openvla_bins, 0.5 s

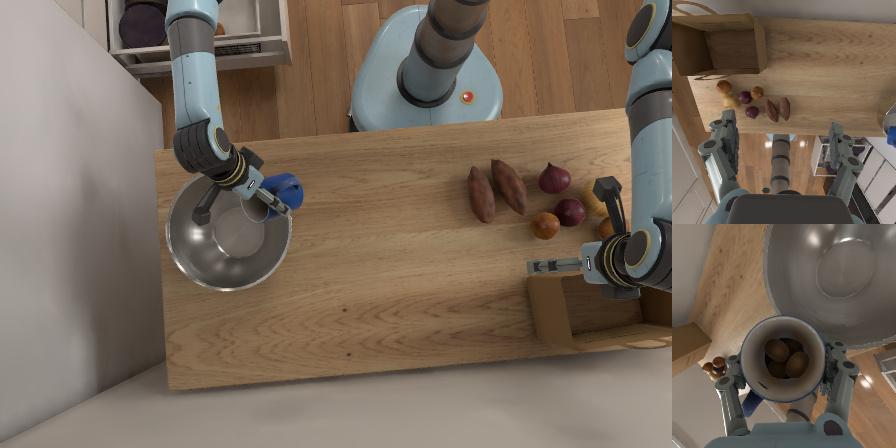R -125 -43 1004, 34 32 88, -74 -49 46, 79. L 352 58 785, 0 10 100, -100 9 -1, 104. Camera 1206, 0 -9 -100

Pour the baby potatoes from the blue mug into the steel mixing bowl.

131 148 131 146 182 170 169 128 128 128 128 128 128 255
